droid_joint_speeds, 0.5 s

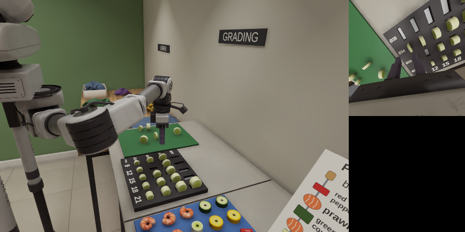R joints 69 101 -79 120 -75 94 69, 644 -56 102, 1 -1 -100, -30 -96 0, 31. Torso joints 635. Base. Camera 408 -770 492, 35 87 -36, 93 -36 3

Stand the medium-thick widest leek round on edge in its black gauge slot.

[-0.46, 0.12, -0.09, 0.18, 0.05, -0.17, 0.95, 0.72, -0.002, 0.000, 0.000, 0.000]
